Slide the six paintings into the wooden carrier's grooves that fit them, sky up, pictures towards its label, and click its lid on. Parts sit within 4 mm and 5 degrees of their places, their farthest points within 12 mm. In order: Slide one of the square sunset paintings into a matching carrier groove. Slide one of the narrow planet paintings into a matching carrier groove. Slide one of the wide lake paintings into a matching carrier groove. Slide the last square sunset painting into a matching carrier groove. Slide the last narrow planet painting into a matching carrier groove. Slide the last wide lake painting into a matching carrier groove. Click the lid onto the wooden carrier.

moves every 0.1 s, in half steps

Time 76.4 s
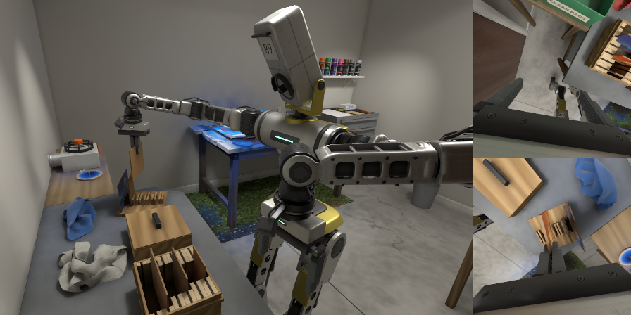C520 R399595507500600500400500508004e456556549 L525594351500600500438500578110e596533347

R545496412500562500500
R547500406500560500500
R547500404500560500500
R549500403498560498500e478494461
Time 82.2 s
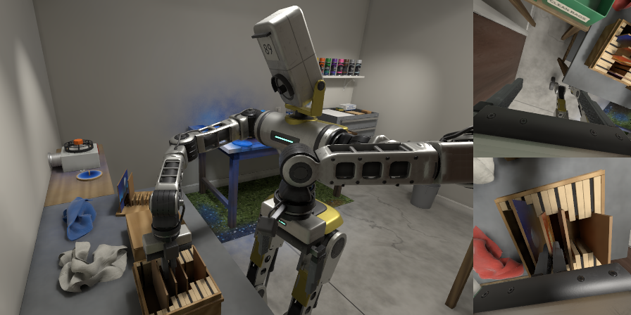C520 R458636388500600500588500548006e457571459 L525594351500600500438500578110e596533347

R500500500
hold
R500492500
R500480500
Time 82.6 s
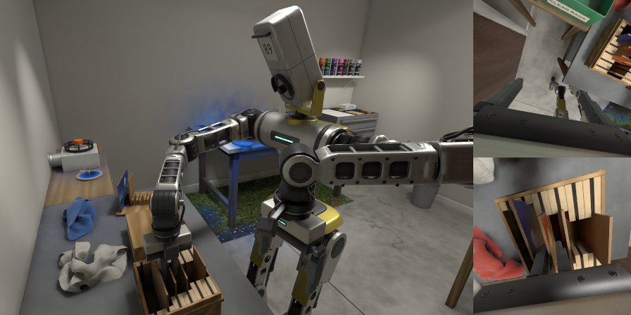C520 R458636388500600500588500548016e457571459 L525594351500600500438500578110e596533347

R498460502
R496434506
R487426525
R471436553500504500500
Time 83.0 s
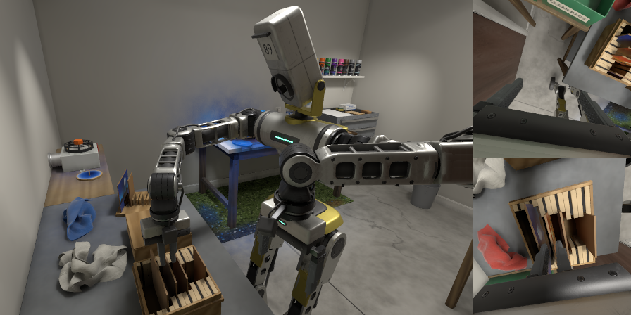C520 R458625389500600500588501548016e454565462 L525594351500600500438500578110e596533347

R458460576500506498500
R449482587500506498500
R447498591500508500500
R447504593502508500500
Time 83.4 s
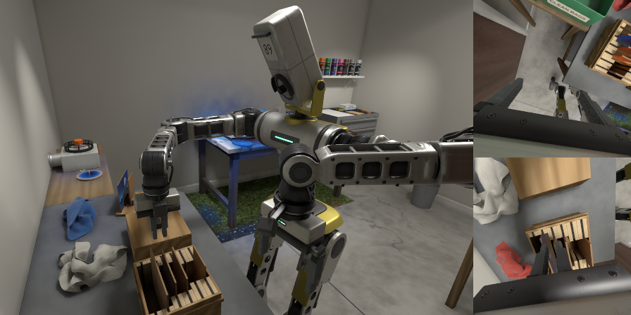C520 R449618405500600499590500544016e445562480 L525594351500600500438500578110e596533347

R449504593502506500500
R449504593500506500500
R447504593500506500500
R445502593502506498500
